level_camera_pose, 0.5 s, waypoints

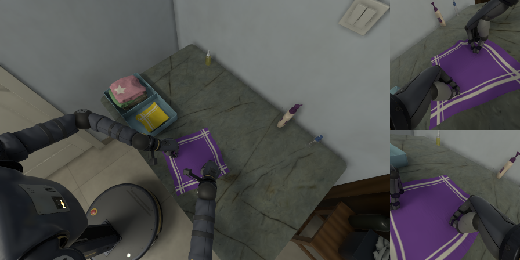R 25 862 210, -28 94 19, 57 0 82, 0, tips 16 42 124, 16 52 126, 7 45 65, -10 42 58, -22 42 53. L -121 861 274, 9 98 -19, -90 0 -43, 0, tips 13 -43 125, 18 -52 126, 6 -45 65, -10 -42 58, -21 -41 53. Base. Camera 876, -2 90 44, 100 2 0
R506715302472594519557500582000t500500500i500500500m500500500r500500500l500500500 L470715319509598481410500457000t500500500i500500500m500500500r500500500l500500500 B500500500

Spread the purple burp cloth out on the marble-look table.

R506716303472594519556501583000t500506498i501492498l501500501 L470716319509598481410500457001t502491497i501510497m500501500 B484500500
